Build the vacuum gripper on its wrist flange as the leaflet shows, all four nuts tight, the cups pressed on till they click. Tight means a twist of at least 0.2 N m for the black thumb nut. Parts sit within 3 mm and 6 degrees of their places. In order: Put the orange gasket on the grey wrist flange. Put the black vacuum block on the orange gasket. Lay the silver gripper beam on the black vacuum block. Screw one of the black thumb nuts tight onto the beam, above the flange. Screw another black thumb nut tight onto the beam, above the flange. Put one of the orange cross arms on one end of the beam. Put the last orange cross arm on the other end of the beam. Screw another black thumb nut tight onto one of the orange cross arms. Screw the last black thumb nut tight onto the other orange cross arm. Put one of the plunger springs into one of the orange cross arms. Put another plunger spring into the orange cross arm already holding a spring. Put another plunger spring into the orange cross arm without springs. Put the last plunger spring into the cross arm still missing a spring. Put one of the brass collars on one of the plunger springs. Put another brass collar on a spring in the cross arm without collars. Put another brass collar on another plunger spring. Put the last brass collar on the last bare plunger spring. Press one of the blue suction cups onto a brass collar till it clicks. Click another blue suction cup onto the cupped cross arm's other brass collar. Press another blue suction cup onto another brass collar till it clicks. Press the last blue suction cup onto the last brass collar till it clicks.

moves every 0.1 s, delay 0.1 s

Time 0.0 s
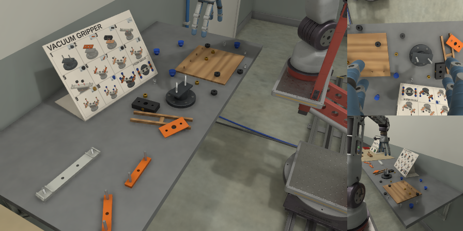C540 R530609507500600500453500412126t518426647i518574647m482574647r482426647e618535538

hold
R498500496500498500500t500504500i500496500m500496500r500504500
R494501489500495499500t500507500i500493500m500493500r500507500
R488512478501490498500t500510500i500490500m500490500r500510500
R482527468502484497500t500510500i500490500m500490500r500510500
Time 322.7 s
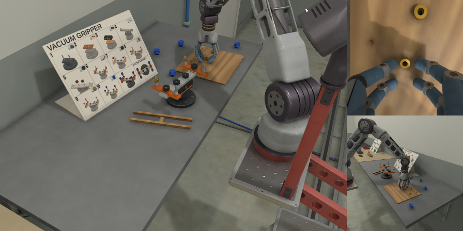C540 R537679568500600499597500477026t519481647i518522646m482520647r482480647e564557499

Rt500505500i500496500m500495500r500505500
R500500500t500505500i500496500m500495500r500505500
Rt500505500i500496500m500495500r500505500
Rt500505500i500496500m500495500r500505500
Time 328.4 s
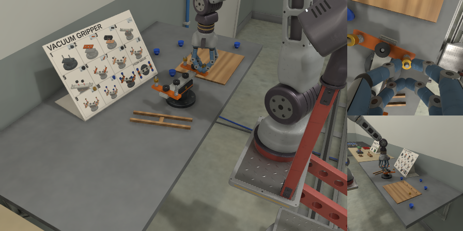C540 R527651504500600499597500477012t519489646i518517646m482506646r482495646e576531447

hold
Rt500504499i500493498m500493497r500507497
R500500500500499500500t500501500i500499500m500499500r500501500
Rt500499500i500501500m500501500r500499500
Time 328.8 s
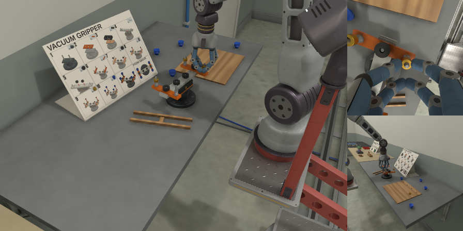C540 R527651504500600499597500477012t519489646i518517646m482506646r482494647e576531447

R500500500500500500500
R500499500t500499499i500501499m500501499r500499499
R500496501t500499500
R502492508t500495500i500505500m500505500r500495500
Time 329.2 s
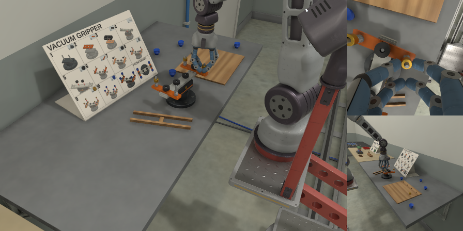C540 R527651504500600499597500478016t519487646i518519646m482508646r482493647e576531447

R505489518t500492500i500509500m500512500r500488500
R508492535t500489500i500511501m500516500r500484500
R512497549t500488500i500512500m500516500r500483500
R515501558t500490500i500511500m500513500r500486500
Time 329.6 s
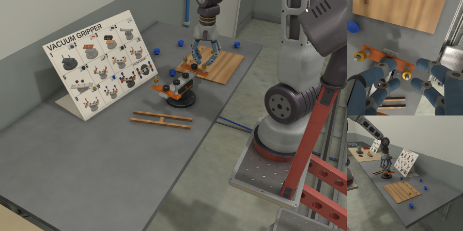C540 R529647514499600499598500478034t519477646i518528646m482520646r482481646e576531449

R516502561t500495500i500506500
R515506561t500498500r500496500
R515510560i500499500
R515515559i500498500
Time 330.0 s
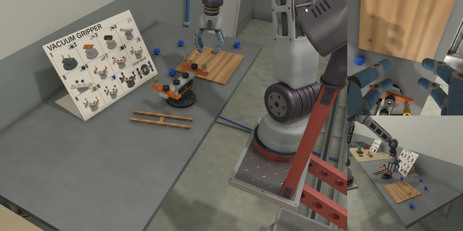C540 R535649540499600499598500478049t519470646i518535646m482530646r482470646e572536466

R515519559i500497500
R514523557i500497500
R514526555i500497500
R513527553i500497500
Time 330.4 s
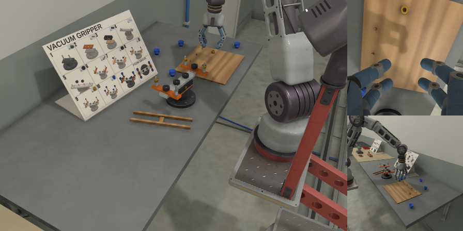C540 R541657564499600499598500478046t519470646i518533646m482530646r482470646e569546486

R512525549
R509520539
R506513526
R503507513
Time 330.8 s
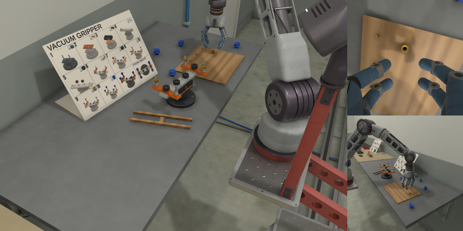C540 R546666582500600499598500478044t519470646i518530646m482530646r482470646e569559503

R501502505
hold
hold
R499508499t500501500i500499500m500499500r500501500
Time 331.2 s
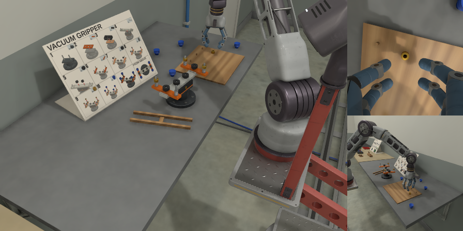C540 R547667585500600499598500478044t519470646i518530646m482530646r482470646e569561505

R499516499t500505500i500496500m500495500r500505500
R500519500
R500517500t500505500i500496500r500505500
R500515500t500505500i500496500m500496500r500505500
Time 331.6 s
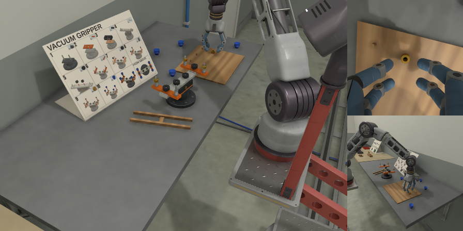C540 R546673585500600499598500478038t519474646i518528646m482527646r482474646e569563507

R500513499t500505500i500496500m500496500r500505500
R500509500t500505500i500496500m500496500r500505500
R500506500t500505500i500496500m500496500r500505500
Rt500505500i500496500m500496500r500505500
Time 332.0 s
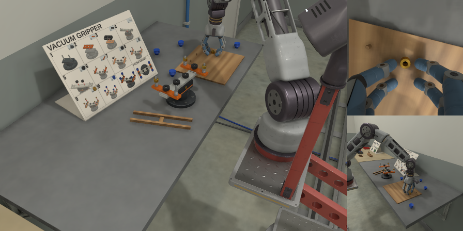C540 R546678585500600499598500478026t519481646i518523646m482522646r482480646e568565509

R500501500t500505500i500496500m500496500r500505500
Rt500504500i500496500m500496500r500505500
Rt500505500i500496500m500496500r500505500
Rt500505500i500496500m500496500r500505500
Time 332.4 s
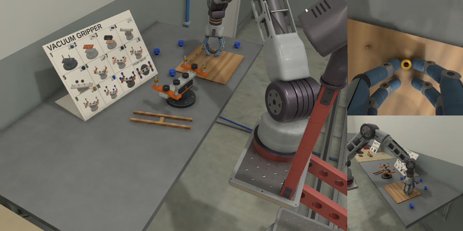C540 R546679585500600499598500478016t519486647i518518646m482517646r482485647e568565509

Rt500499500i500501500m500496500r500505500
Rm500496500r500505500
Rm500496500r500505500
Rm500496500r500505500
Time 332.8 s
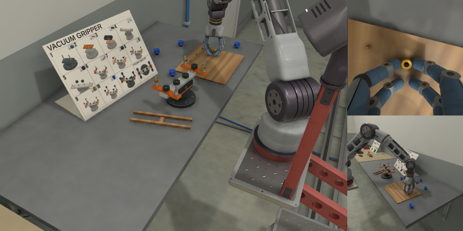C540 R546679585500600500598500478017t519486647i518519647m482513646r482491647e568565509

Rm500496500r500504500
Rm500496500r500503500
Rm500496500
Rm500495500
Rt500502499i500497499m500497498r500504498
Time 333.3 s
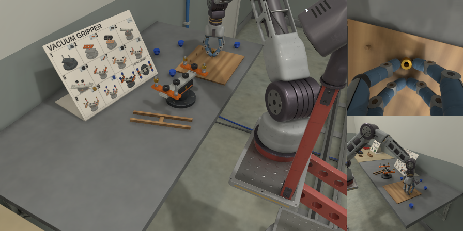C540 R546679585500600500598500478018t519485647i518519647m482509647r482494647e568565509

R500498500t500506498i500492498m500492496r500510496
R500496500t500503500i500497500m500496499r500502499
R500492500t499500500i500499500m500498499r500502499
R500489500t500503499i500495498m500493497r500507497
